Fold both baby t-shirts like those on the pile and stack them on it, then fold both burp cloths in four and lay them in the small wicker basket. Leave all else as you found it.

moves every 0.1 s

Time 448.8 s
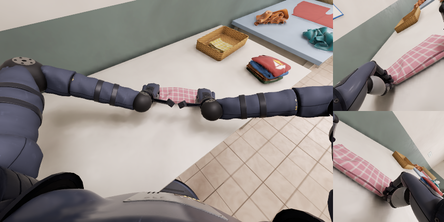C556 R542633353504596527513472595000t514538624i523548625m503548625r487548622l472550610e607558296 L489633361504596527487527405000t514461625i522447626m503449625r487452622l473450610e410560319 E508556

Rt501490500i499517501m501516500r499519500l499519500 L500499500499500501500t501511500i499487500m501486500r499478502l499481500
R500499500499500501500t501486501i498517501m500513500r500516501l500514500 Lt501515500i500485500m501487500r500484501
Rt500485501i498514499m500511500r500509500l501507499 L500499500499500500500t500515502i500487500m501489501r500490499
R500499500499500500500t500494500i499506499r501503499l501504499 L500499499499500500500t500507500i500495499m500495500l501496499
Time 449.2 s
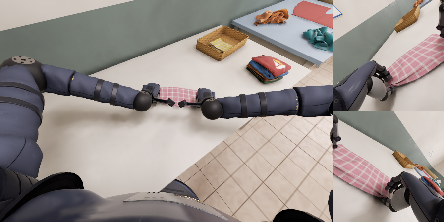C556 R542633353503597526513474596023t515527624i521566626m504564625r487567622l472567610e607558296 L489633361504597526487526404024t515473624i521433626m504434625r487433622l472432610e410560319 E508556

R500499500t500499500i500501499 L500499500499500500500t500501500i500500499
R500499500499500500500 L500499500499500500500i500501500
Lm500501500
hold
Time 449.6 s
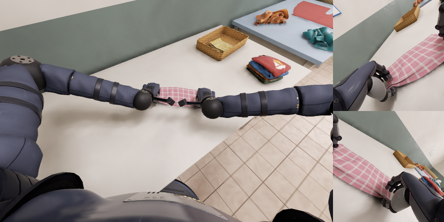C556 R542633353503597524513475596027t515526624i521567625m504568625r488567621l472570609e607557296 L489633361503597524487525404027t515474624i521433625m504432625r487432621l472430609e410559319 E508556

hold
R500496499498500500500 L499496500498500500500
R501491499496500500500 L498491499496500501500
R502487498496500501500 L498487499496500501500
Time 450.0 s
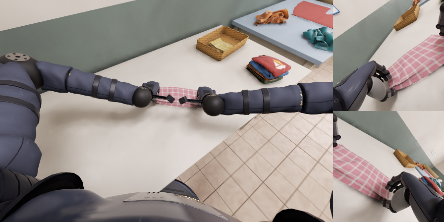C556 R542630353503598521513479597027t515526624i521567625m504568625r488567621l472570609e608555296 L488630360503598521487521403026t515474624i521433625m504433625r487432621l472430609e409557319 E508556

R502484498495500501500 L498485499495500500500e496486499
R501482499495500501500 L499482499495500500500e498482500
R501480499495500501500 L499480499495500501500
R502478499495500500500 L499478499495500501500
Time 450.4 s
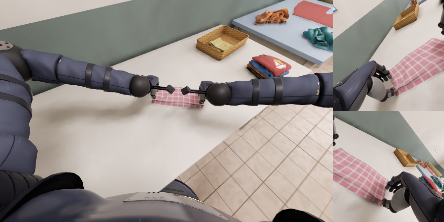C556 R543621352502599513514487598027t515526624i521567625m504568625r488567621l472570609e610549295 L488621360502599513487514402026t515474624i521433625m504433625r487432621l472430609e408550319 E508556

R501476500496500500500 L501476500496500501500
R500477499496500501500 L501477500496500501500
R501477500496500501500e501480497 L501477500496500501500
R502478500497500500500e501482497 L501478500497500500500
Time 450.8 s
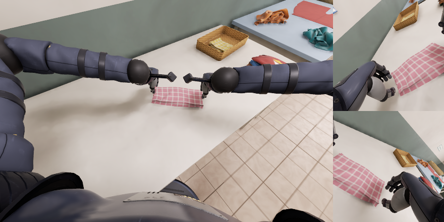C556 R543611352501600508514492599027t515526624i521567625m504568625r488567621l472570609e611541293 L488611360501600508486508401026t515474624i521433625m504433625r487432621l472430609e407544318 E508556

R501479500498500500500 L502479500498500500500
R501482500498500500500 L501482500
R502484501 L501483501499500500500
R501487501 L501487501
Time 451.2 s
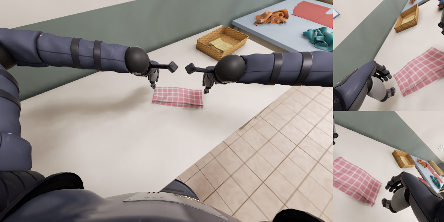C556 R544604352501600506514494599027t515526624i521567625m504568625r488567621l472570609e612537292 L488604360501600506486506401026t515474624i521433625m504433625r487432621l472430609e406540317 E508556

R501490500 L501490501
R500495500 L501494500
R500498500
hold
hold
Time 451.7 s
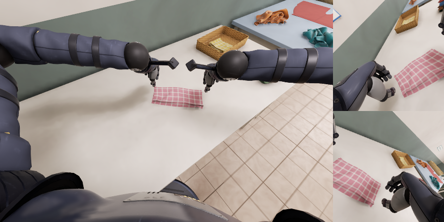C556 R544602352501600505514494599027t515526624i521567625m504568625r488567621l472570609e612535291 L489602360501600506486506401026t515474624i521433625m504433625r487432621l472430609e406538317 E508556

B500500497
B500500490
B500500479
B500500468
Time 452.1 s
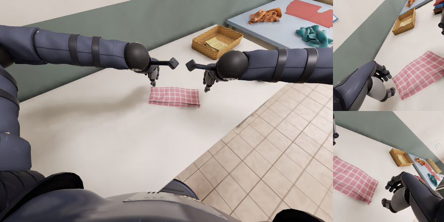C556 R544602352501600506514494599027t515526624i521567625m504568625r488567621l472570609e611535293 L489602360501600506486506401026t515474624i521433625m504433625r487432621l472430609e406538316 E508556

R502500500 L502500500 B500500459
B500500450
B500500442
R501499499 B500500435
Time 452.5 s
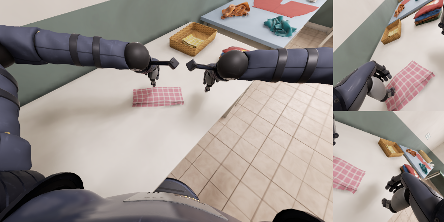C556 R544602352501600505514494599027t515526624i521567625m504568625r488567621l472570609e610535294 L489602360501600506486506401026t515474624i521433625m504433625r487432621l472430609e404538315 E508556

L501500499 B500500430
R501500499 L501500499500501500500e502496500 B500500426
B500500424
L501499500 B500500423
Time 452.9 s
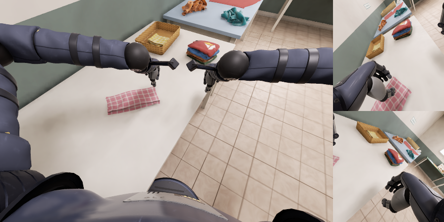C556 R545602352501600506514494599027t515526624i521567625m504568625r488567621l472570609e610535294 L489602360501600505486506401026t515474624i521433625m504433625r487432621l472430609e404537314 E508556

B500500423
B500500424
B500500428
B500500433
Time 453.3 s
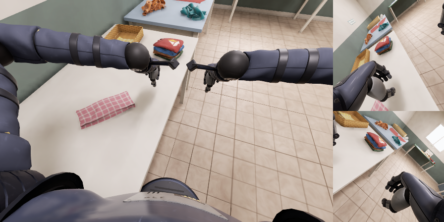C556 R545602352501600506514494599027t515526624i521567625m504568625r488567621l472570609e610535294 L489602360501600505485506401026t515474624i521433625m504433625r487432621l472430609e404537315 E508556

B500500439
B500500446
L498500500 B500500455
B500500465
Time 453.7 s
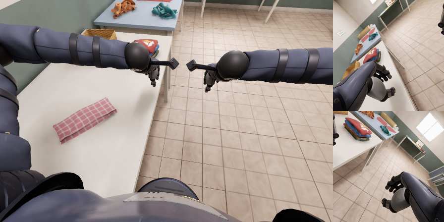C556 R544602352501600506514494599027t515526624i521567625m504568625r488567621l472570609e611535292 L489602360501600506486506401026t515474624i521433625m504433625r487432621l472430609e405537316 E508556

R498500500 B500500475
B500500485
R498499501 L498500499500499500500
B504500500
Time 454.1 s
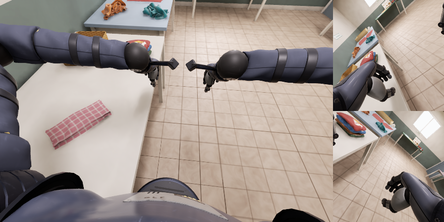C556 R544602352501600506514494599027t515526624i521567625m504568625r488567621l472570609e612535291 L489602360501600506486506401026t515474624i521433625m504433625r487432621l472430609e407537317 E508556

B510500501
L500500502 B516500500
R501502502 B521500500
B527500500
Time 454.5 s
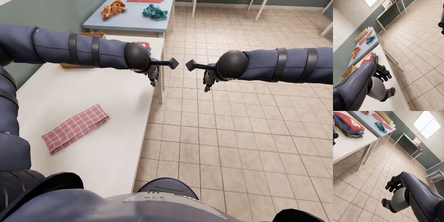C556 R544602352501600506514494599027t515526624i521567625m504568625r488567621l472570609e612535290 L489602360501600506486506401026t515474624i521433625m504433625r487432621l472430609e406537316 E508556

B533500500
B538500500
B543500500
B548500500
